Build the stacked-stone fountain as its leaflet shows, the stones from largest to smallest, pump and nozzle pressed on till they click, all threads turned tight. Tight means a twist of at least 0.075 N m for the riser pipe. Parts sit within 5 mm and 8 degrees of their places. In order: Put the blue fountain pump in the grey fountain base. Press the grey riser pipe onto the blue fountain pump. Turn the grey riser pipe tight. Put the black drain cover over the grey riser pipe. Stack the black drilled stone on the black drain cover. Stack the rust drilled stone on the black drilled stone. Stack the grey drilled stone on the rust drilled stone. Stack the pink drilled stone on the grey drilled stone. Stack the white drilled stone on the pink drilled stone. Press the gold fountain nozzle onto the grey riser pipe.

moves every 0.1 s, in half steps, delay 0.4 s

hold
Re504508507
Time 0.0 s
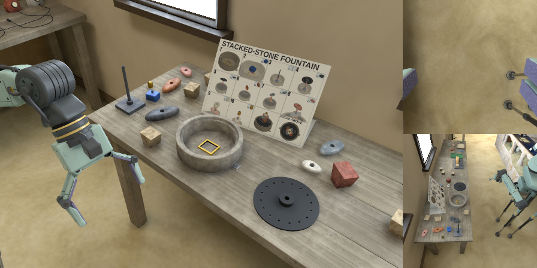C541 R458621341537586464427503432120e353598386

Re513522518
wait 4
B501502501
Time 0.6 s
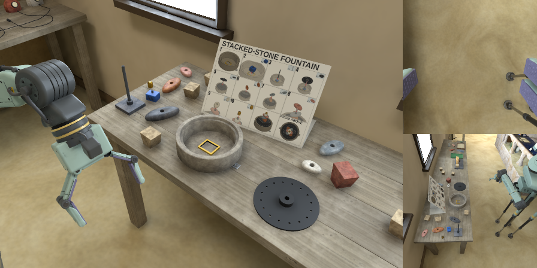C541 R458621341537586464427503432120e355601388

B503506503
B505512505
B507517507
B509521508
B512525510
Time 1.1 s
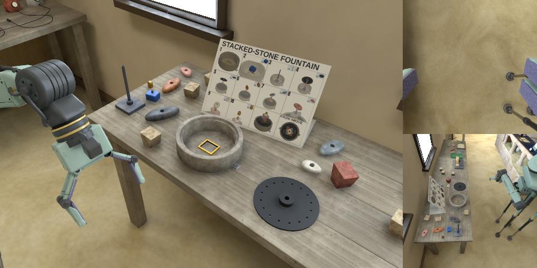C541 R458621342537586465427504432120e354600389

B513529512
B514532514
B516536515
B517539516
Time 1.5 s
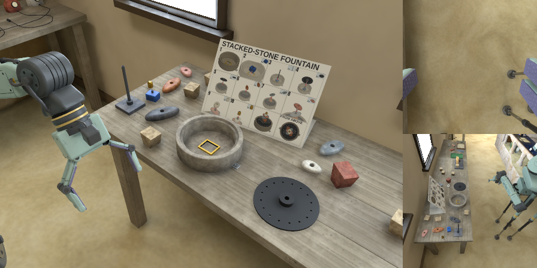C541 R455621353538586465428504430120e349600399

B517540516
B518542518
B519543518
B519543518
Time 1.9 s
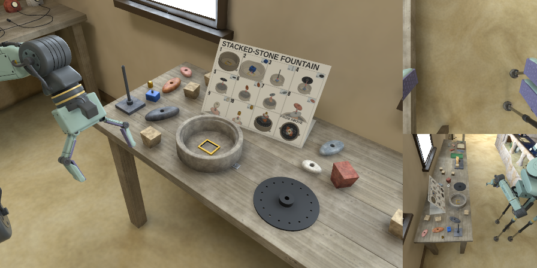C541 R448621373540586467432504427120e340600415

B519543518
B519543518
B517540516
B517539516
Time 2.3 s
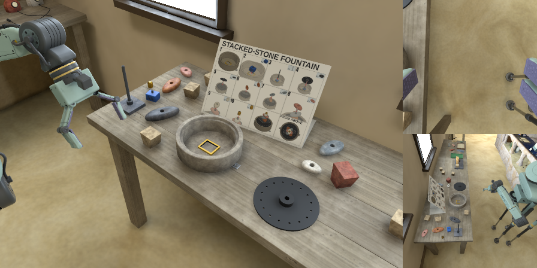C541 R437622401541586469436503423120e328600434

B516535515
B515533514
B513530512
B511526511
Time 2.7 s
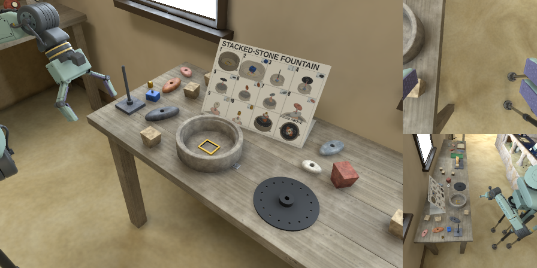C541 R427621422543586471440503420120e316600452

B509522509
B508518508
B506513505
B504507503
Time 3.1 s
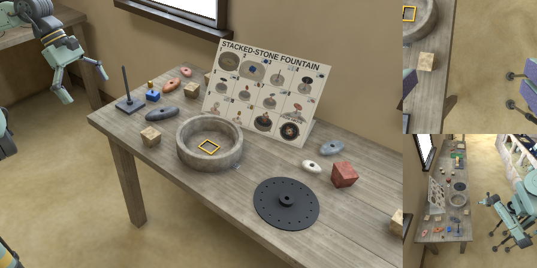C541 R417621442544586473443503418120e306600465

hold
hold
hold
hold
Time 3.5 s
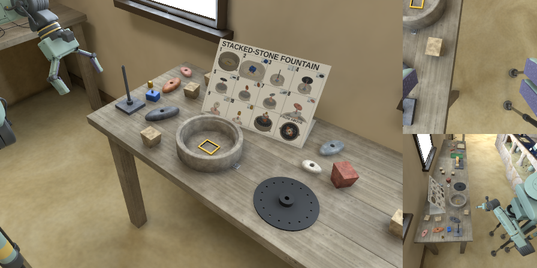C541 R413621449545586474445503417120e301600471

hold
hold
R504500504503502497500
R510500513506504494500
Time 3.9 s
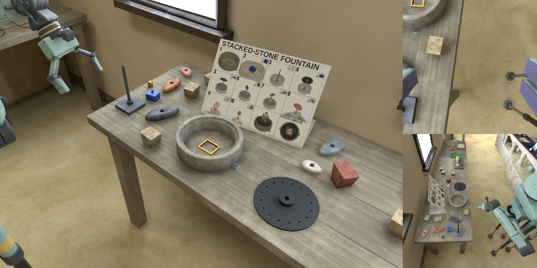C541 R413621450544586474445503417120e301600471

R516498521511506491500e497500500
R522496529518508487500e496496496
R526496539522510483500e497500497
R532494548528512480500e497504500
R536490558537514477500e497504500
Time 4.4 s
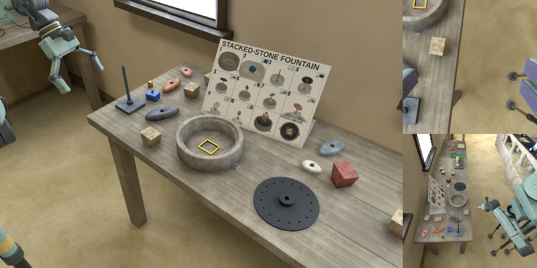C541 R415621451546585476443508418120e302601471

R539486563541516475500e497502500
R540482570548520474500e497504500
R539476577555522475500e497504500
R538470582562522477500e497506500
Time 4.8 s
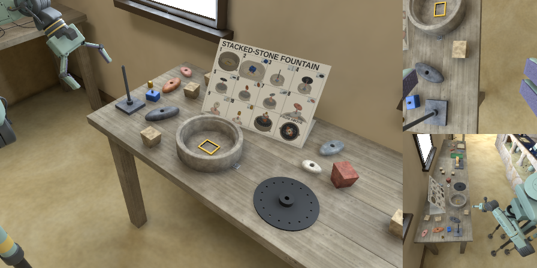C541 R421620461556582487439530427120e301601471

R538462584572524478500e496504499
R538454587579526479500e496502499
R534448586586526483500e496502499
R528444580593526488500e496504499
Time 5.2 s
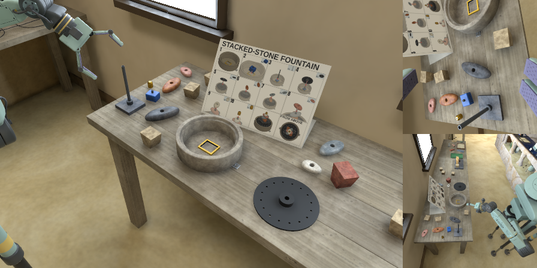C541 R430616477569572506438564455120e301602472

R523436576600526492500e496506499
R519434566602524496500e496506499
R516434555609522500500e496506499
R513436544613520504500e497506500
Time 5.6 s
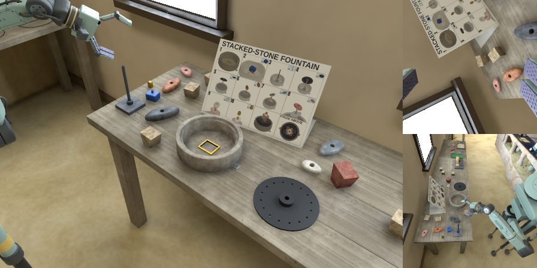C541 R438604498583547531445580524120e301603472

R510438532615518509500e497506500
R509444520619516513500e496508501
R507454507619514516500e497510503
R507464496618512517500e499512504
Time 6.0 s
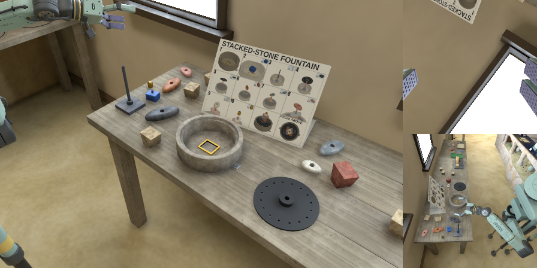C541 R442592509589521541454544577120e301603472

R507476487618512517500e501516507
R508488480618510520500
R508504474615510520500
R507516470611510519500
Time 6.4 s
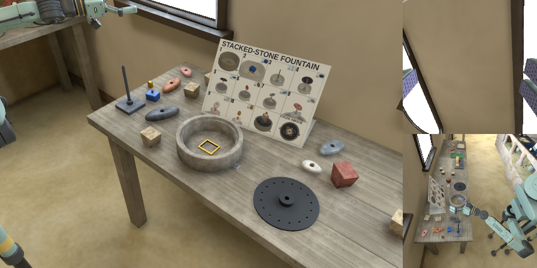C541 R444580512593496536465460585120e301604472

R505528469606510517500
R504540470603512520500
R503548472596512519500e499500499
R500556475592514517500e499500499
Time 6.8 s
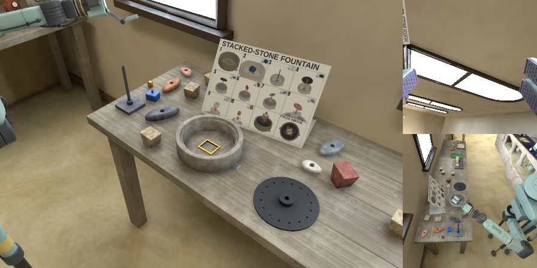C541 R446580507598485516483402512120e300606473

R497560477586514517500e496502499
R494562483581514517500e499498499
R491560486571516516500
R490560490564516515500
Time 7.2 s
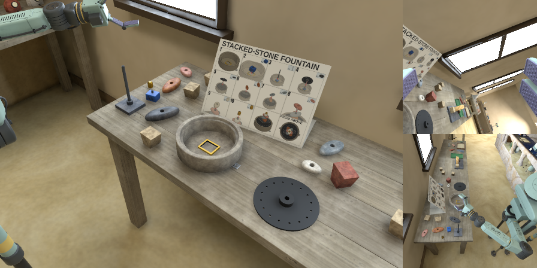C541 R446590500600494498494419442120e300608473

R490556493557516513500
R490550496550514512500e503496500
R490544499540512511500e501494499
R492538500533512510500e503494500
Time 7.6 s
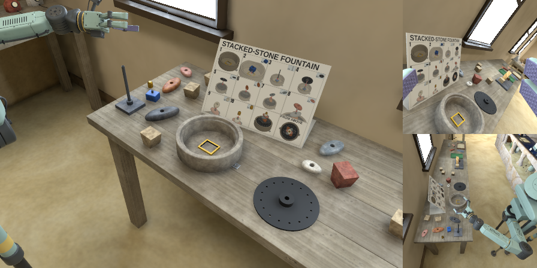C541 R445602497599508489493457410120e300609473

R492528500524510507500e501500501
R494520500517506505500
R497510500510502504500
R499504499
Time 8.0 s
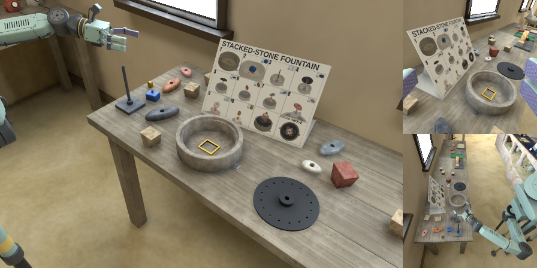C541 R442613497596522483484492402120e300609473

hold
R500500500
hold
R500500503500500500460
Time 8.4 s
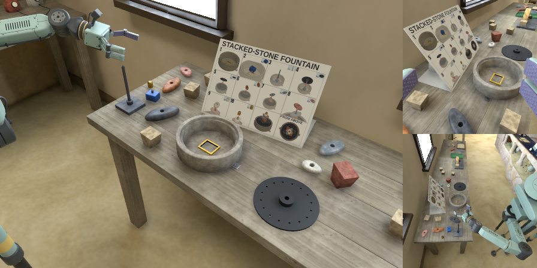C541 R442616496595526483482500402120e300608473

R500508514501502507460
R502516530503506517460
R503524548506508525460
R504530559507510532460e557464525
R504534562509512534461e564484535
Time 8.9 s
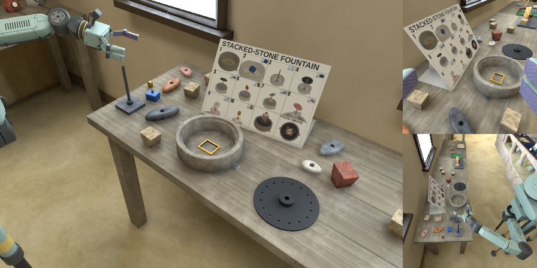C541 R441617498594530482481500402113e301608474

R504536565510512535500e570498540
R504538568510510535500e574498539
R504536565512510534500e577498536
R502542564513510535500e581498532
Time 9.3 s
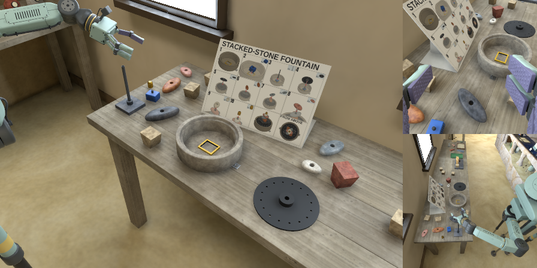C541 R442623509584548477473500404083e312602479

R502552564513510535500e580506527
R503568554513508530500e567518526
R503584540512506522500
R500596523507504515500
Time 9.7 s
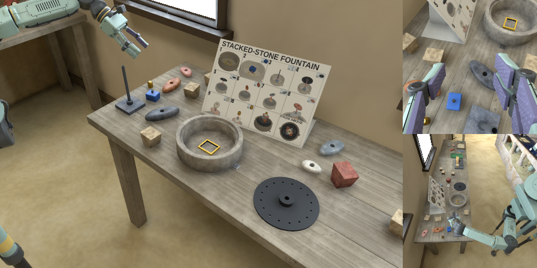C541 R442633526564573475464500407062e329603488

R500596508504500507500
R500598500503498506500
R500592500
R500576500503500503500
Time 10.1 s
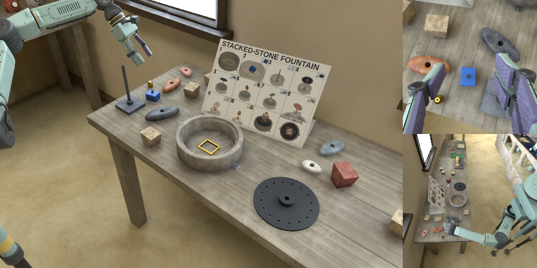C541 R443649533552582477460500408062e339608492

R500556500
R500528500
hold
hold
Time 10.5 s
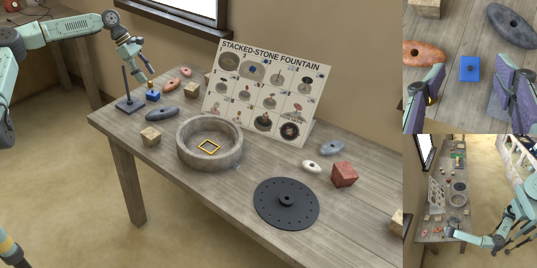C541 R443669533549584478460500408062e338616494

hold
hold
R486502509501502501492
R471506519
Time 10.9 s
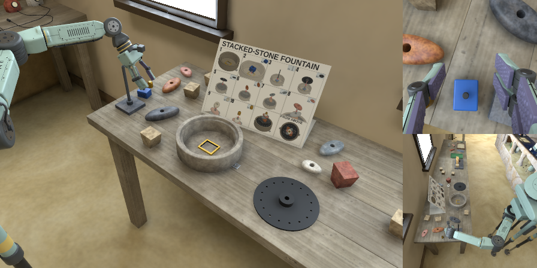C541 R443672533549584479460500408062e338618495

R461518529500502500500
R461528529499504501500e490512499
R473540519e494516500
R490544507
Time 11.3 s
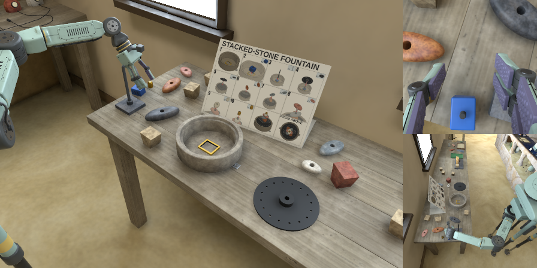C541 R440673535548585479460500409057e337618494

R499540501
R500530500
R499516499
hold
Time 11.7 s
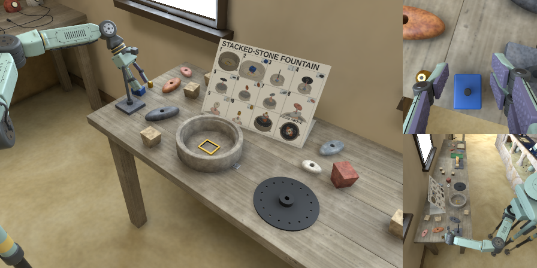C541 R434681539548585478458500409054e336622495

R500500500
R500500500501500499460
R500500500500500500460
R500500500500500500460
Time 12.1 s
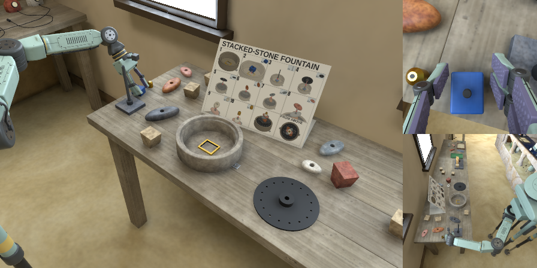C541 R434685539547585478458500409054e335624495

R501500499500500500460
R500500500500500500460
hold
hold
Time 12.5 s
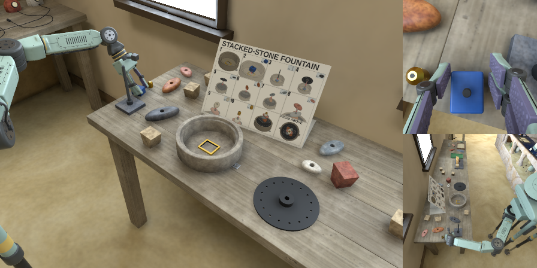C541 R434685539548585478458500409040e335624495

hold
hold
hold
R500500500500500500523
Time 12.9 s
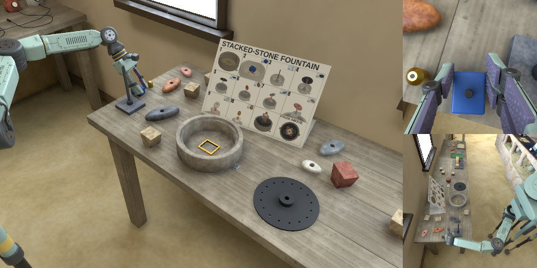C541 R434685539548585478458500409039e335624495

hold
hold
hold
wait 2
R500492500
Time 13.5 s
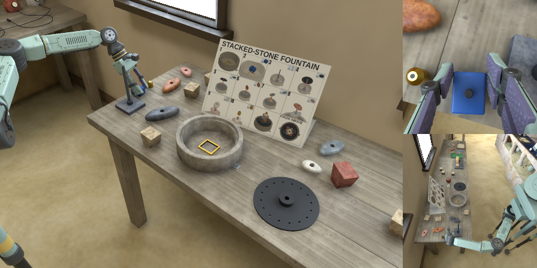C541 R434685539548585478458500409048e335624495

R500478500
R500460500
R500446500
R500448500
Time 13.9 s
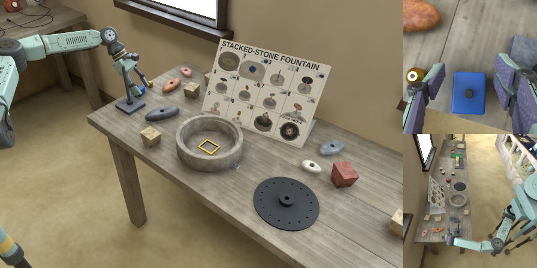C541 R434685539548585478458500409062e335624495

R500460500
R500478500
R501490501
hold
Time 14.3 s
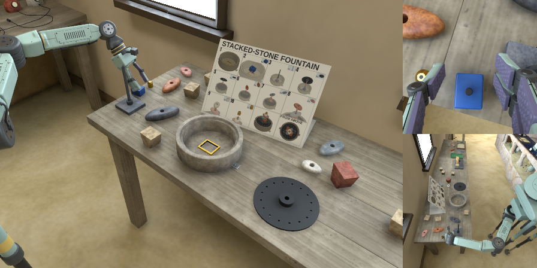C541 R434675539548585478458500409062e335619494

R500500500
hold
hold
R483510509500504500490
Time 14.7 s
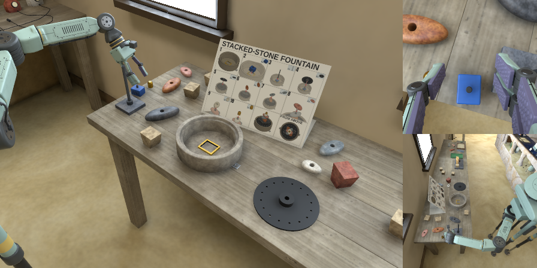C541 R434671539548585478458500409062e336618494

R468522516499508499500
R472544514499506499500
R487560507500504500500
R499554501
R500538500
